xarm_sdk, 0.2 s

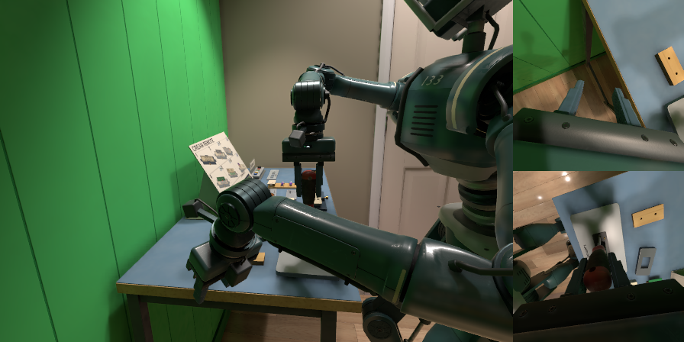R 367 108 178, -1 -1 -100, 100 1 -1, 32. L 527 317 62, 40 -27 -88, -56 -83 0, 48. Base. Camera 349 712 381, 22 -94 -25, -98 -21 -4
right.set_servo_cartesian([367.1, 108.4, 177.6, -179.3, 0.3, 90.5])
right.set_gripper_position(250)
left.set_servo_cartesian([527.4, 317.2, 62.5, 179.7, -28.9, -34.0])
left.set_gripper_position(373)
base.move(0.0, 0.0, 0.0)

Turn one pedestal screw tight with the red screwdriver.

right.set_servo_cartesian([367.2, 108.5, 178.8, -179.0, 0.7, 120.0])
right.set_gripper_position(205)
left.set_servo_cartesian([527.1, 317.1, 62.6, 179.7, -29.0, -34.0])
base.move(0.1, -0.1, 0.0)
